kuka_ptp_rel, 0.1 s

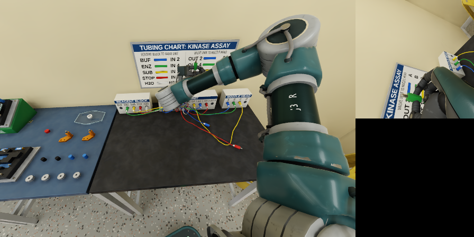R joints 119 39 -138 110 -150 113 56, 606 -328 347, 89 -40 20, -35 -90 -26, 0, tips 14 36 105, 18 57 108, 7 45 63, -10 43 56, -22 42 51. Torso joints 725. Base. Head -24 46. Camera 129 -37 597, 63 -28 -72, -40 -91 0

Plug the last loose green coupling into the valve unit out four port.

PTP_REL {A1 -0.01, A2 -0.02, A3 0.02, A4 -0.06, A5 0.00, A6 -0.03, A7 -0.03}
